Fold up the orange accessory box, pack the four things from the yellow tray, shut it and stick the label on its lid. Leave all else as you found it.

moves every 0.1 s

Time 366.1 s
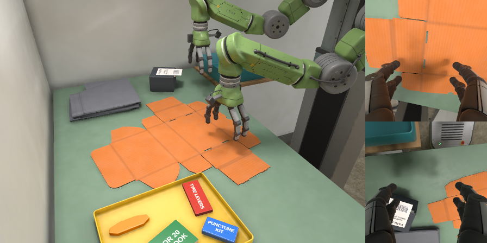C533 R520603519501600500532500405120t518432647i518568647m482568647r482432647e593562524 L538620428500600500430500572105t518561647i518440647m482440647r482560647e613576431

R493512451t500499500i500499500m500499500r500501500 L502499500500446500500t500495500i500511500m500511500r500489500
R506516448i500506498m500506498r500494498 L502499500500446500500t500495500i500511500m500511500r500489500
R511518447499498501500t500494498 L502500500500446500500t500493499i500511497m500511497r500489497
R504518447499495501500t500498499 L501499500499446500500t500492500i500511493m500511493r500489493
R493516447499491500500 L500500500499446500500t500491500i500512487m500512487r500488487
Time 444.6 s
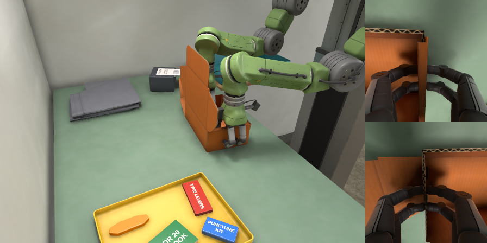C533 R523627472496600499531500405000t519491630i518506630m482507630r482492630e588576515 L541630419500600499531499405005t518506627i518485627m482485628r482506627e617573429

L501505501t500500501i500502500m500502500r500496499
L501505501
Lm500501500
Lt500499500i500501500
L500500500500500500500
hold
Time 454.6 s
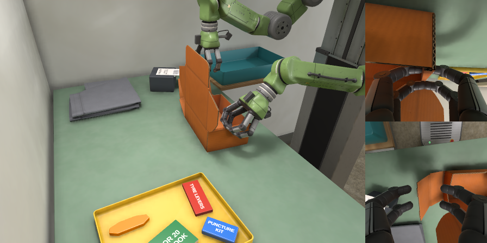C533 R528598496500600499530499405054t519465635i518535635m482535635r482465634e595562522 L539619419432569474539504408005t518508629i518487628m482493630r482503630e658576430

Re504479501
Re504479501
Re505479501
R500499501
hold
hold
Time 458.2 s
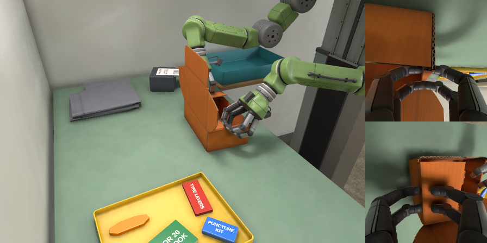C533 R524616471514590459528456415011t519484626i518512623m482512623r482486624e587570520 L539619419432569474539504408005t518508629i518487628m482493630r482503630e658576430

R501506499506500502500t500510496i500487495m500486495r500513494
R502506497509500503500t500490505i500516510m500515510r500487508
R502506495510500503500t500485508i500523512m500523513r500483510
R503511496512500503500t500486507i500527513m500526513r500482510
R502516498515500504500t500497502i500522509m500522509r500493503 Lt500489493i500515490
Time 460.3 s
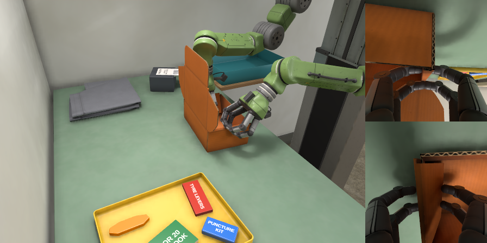C533 R523629472500600500531500405044t519475630i518535634m482535634r482487631e587570514 L539619419432569474539504408005t518508629i518487628m482493630r482503630e658576430

Rt500513494i500474490m500473490r500519487
Rt500515493i500472487m500471487r500523483
Ri500481491m500481491r500521485
Rt500510498i500487491m500486490r500525485
hold
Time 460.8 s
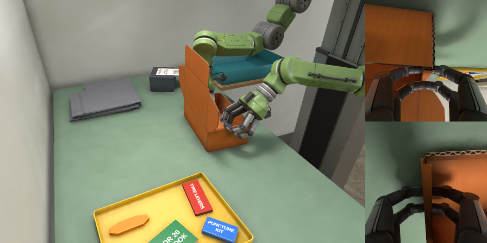C533 R523630473500600500531500405006t519491624i518513627m482513627r482492627e587570515 L539619419432569474539504408005t518508629i518487628m482493630r482503630e659576430

hold
Rt500505498i500487490
Rm500486489r500523484
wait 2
Rt500502499i500493495m500492495r500513493
Rt500500501i500499500m500499500r500501500
Rt500499500i500501500m500501500r500499500
Rt500499500i500502500m500502500
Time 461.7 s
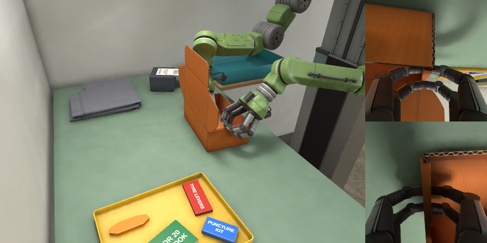C533 R523630473500600500531500405008t519490626i518514628m482515629r482491629e587570514 L539619419432569474539504408005t518508629i518487628m482493630r482503630e659576430

Rt500499499i500502500m500502500r500500499
hold
Rm500501499
Ri500500499m500500499r500502498
R501497499499500504500t500501498r500503498
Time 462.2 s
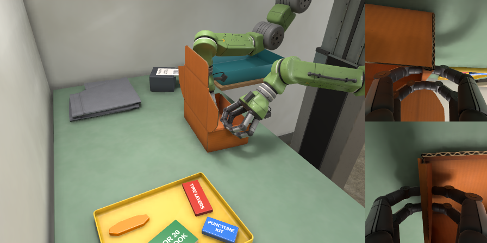C533 R523630472500600500531500405013t519488626i518517628m482518628r482489630e587570514 L539619419432569474539504408005t518508629i518487628m482493630r482503630e658576430

R501493500497500510500
R501490501495500515500t500502498r500504497
R501488501494500518500
R501488501494500518500
R501488501494500518500r500504498
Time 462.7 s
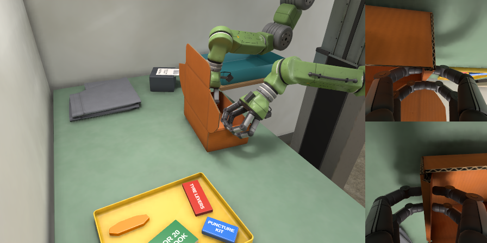C533 R523625472476597492531500405014t519488625i518518628m482518628r482489628e600573522 L539619419432569474539504408005t518508629i518487628m482493630r482503630e659576430

R501489501494500518500i500498499m500499499r500504498
R501489501494500518500t500503499
R500489501494500518500
R500489501494500518500i500497499m500498500
R500489501494500518500
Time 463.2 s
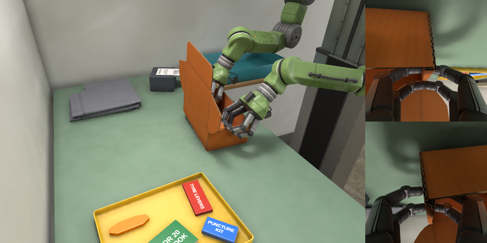C533 R522619472447583482531500405013t519489625i518518628m482518628r482492627e613574533 L539619419432569475539505408005t518508629i518487628m482493630r482503630e659576430

R500489501494500518500
R500492501494502514500i500497499m500498499r500500501
R500496502494507507500r500498501
R500498502494511501500m500497498
R499499502494512499500t499503498i500497498r500498501
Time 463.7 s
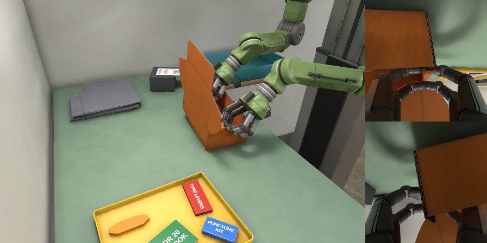C533 R522615473431570480523496403013t519488625i518517628m482521630r482492628e618574541 L539619419432569475539505408005t518508630i518487628m482493630r482503630e659576430

R499499501495510499500m500494497
Rm500492496
Rt500504497m500490495
Rm500489495
Rt500497504i500503503m500499499r500502502
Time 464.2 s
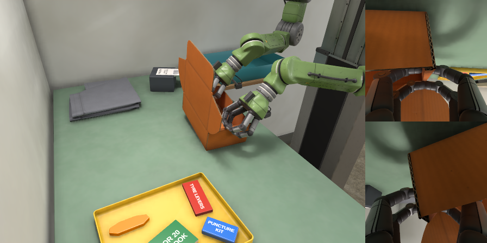C533 R522615473430569483515492402012t518488626i518516627m482523630r482491628e617574540 L539619419432569475539505408005t518508629i518486628m482493630r482503630e658576430

Rt500496505i500504504m500500501
Rr500503502
Rr500504501
Rt501505498i500492497m500493497r500506497
Rt501510495i500484492m500485493r500512491
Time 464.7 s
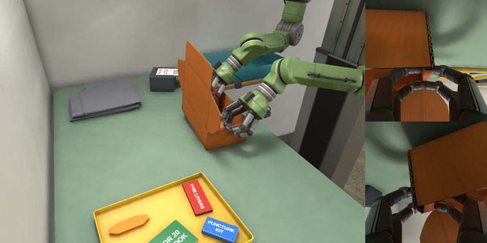C533 R521615474430569483515491402020t518485630i518521631m482522631r482495630e617574540 L539619419432569475539505408005t518508629i518486628m482493630r482503630e658576430

Rt500513492i500478487m500480489r500515487
Rt500511493i500484491r500513490
Rt500510494i500488493m500480489r500512491
hold
hold
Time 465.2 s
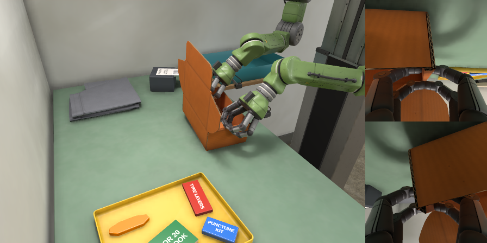C533 R522615474430569483516492402010t519488629i518514628m482521630r482498628e617574540 L539619419432569475539505408005t518508629i518487628m482493630r482503630e658576430

R500506501496501498500
R500513501492501497500
R499517501490502497500
R500516501491502497500t500507496i500491496m500484492r500509494 Li499517490r500479486
R500509500494501499500t500503499i500497499m500494498r500503498
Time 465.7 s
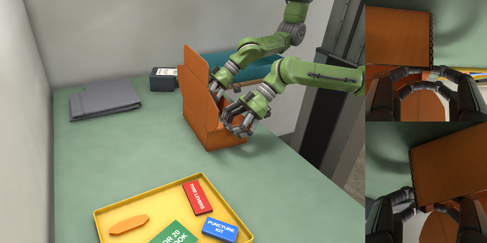C533 R522621474432570477515483403010t519488629i518514628m482521630r482498628e620575541 L539619419432569474539504408005t518507629i518486628m482493630r482503630e658577430

R500503500t500499500i500501500m500501500r500499500
hold
Rt500498500i500502500m500502500r500498500
Rt500497500i500502500m500502500r500497500 Li499517489r500479485
Rt500493500i500505500m500506500r500492501
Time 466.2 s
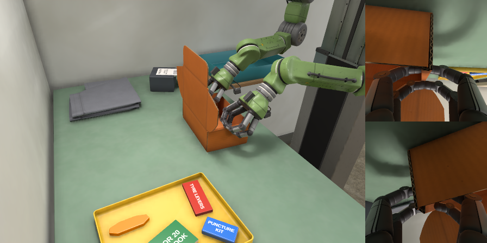C533 R522622474433570475514479403016t518485629i518518629m482523630r482496628e621574541 L539619419432569474539504408005t518507629i518486629m482493630r482503630e658577430

R500501500t500491501i500509501m500507500r500483502
Ri500510501m500505500r500483502
Ri500508501m500501500
Ri500505501m500498500r500494501
Rm500496500
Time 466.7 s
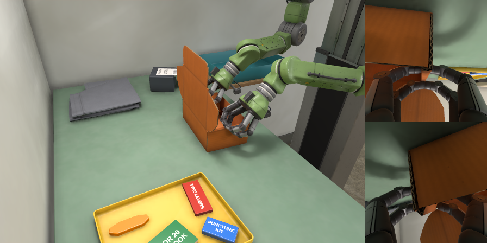C533 R522622474433570475514479403037t518476630i518530630m482528630r482478630e621574541 L539619419432569474539504408005t518507629i518486629m482493630r482503630e658577430

R499499499501500500500m500495500 Lt501490494i499517489
R498496498505497501500i500499500r500499500 Li499517489
R498492497509493503500i500497500m500498500 Li499517489
R497490497511492504500i500496500 Li499517488
R497489498510494503500t500501500i500501500m500498500r500502500 Li499517488
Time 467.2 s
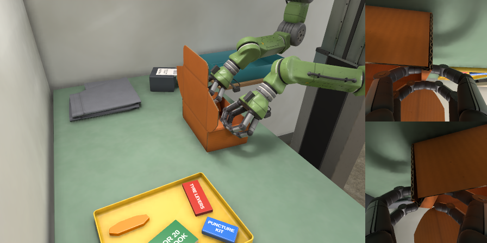C533 R521620473432570477522489403038t519476630i518530631m482524630r482476630e619574540 L539619419432569474539504408005t519507630i518486629m482493630r482503630e658577430

R498488499504501502500t500500499i500498499m500498499r500503499 Li499517488
R499488501498507500500t500502499i500494498m500495498r500505498 Li499517488
R500493501497507499500r500504498
R500497500t500502500m500496499r500504499
Rt500502500i500496499m500497500
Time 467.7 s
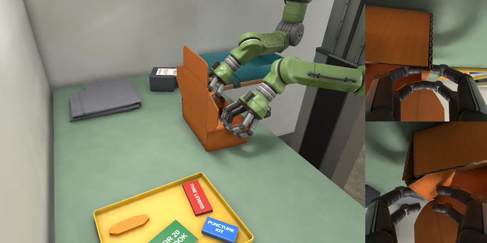C533 R520615473431570482516491402032t518478630i518526629m482519629r482482629e618574540 L539619419432569474539504408005t519507630i518486629m482493630r482503630e658577430

Ri500496499r500502500
Rt500503499m500498500r500502500
Rt500504499i500495499m500497499r500503499
Rm500497499
Ri500496500m500498500r500502500
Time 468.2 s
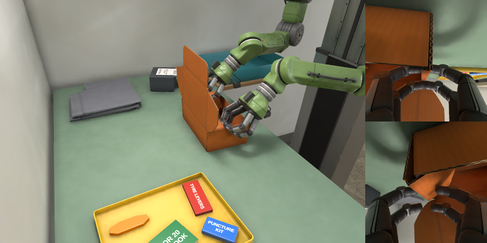C533 R520615473431570482517491402027t518480630i518524629m482515628r482485628e618574540 L539619419432569474539504408005t519507630i518486629m482493630r482503630e658577430

R499501498t500502500i500498500m500500501r500500501
Rr500499502
R500500499t500503500i500497500r500500501
hold
Ri500498500
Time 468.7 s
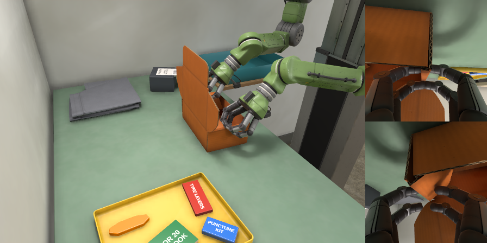C533 R520615473431570482517491402025t519482630i518523630m482515629r482485629e617574539 L539619419432569474539504408005t519507630i518486629m482493630r482503630e658577430

Rt500501499i500499500
hold
R499502499t500502499i500498500
R498504498500499500500t500503499i500496500m500498500r500502500
R498504498t500505498i500493498m500494498r500506498
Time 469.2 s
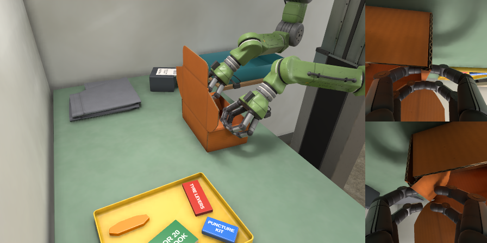C533 R520616473431570481517491402023t518483630i518522630m482515629r482486629e617575539 L539619419432569474539504408005t519507630i518486629m482493630r482503630e658577430

Rt500507497i500489496m500491496r500509496
R499501500t500509496i500486494m500489494r500511494
Ri500490495
Rt500506498i500493498m500496499r500504499
Rt500505499m500495500r500505499
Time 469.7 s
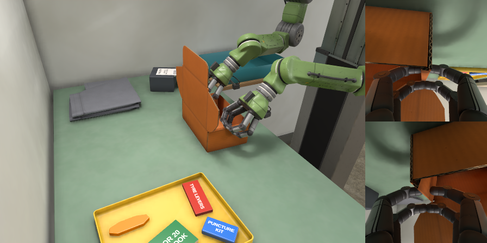C533 R520616473431570481518491402009t518489627i518514627m482507625r482494626e617575539 L539619419432569474539504408005t519507630i518486629m482493630r482503630e658577430

Rt500505499i500494499
Rt500506499i500492498m500494498r500507498
Rt500506498m500493497
Rt500508497i500489495m500491495r500510495
Rt500509495i500487493m500488493r500512493
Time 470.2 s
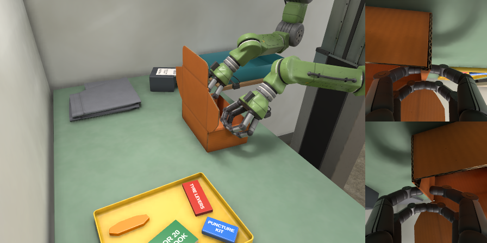C533 R520616473431570481518491402007t518490629i518513629m482506628r482494628e617575539 L539619419432569474539504408005t519507630i518486629m482493630r482503630e658577430

Rt500511494i500485491m500486492r500514491
Rt500512493i500483489m500485490r500515490
R500503499500500500500t500511493
R500506499t500510494i500485491m500488492r500513491
R500510499501499500500t500509495i500487492m500489493r500511493
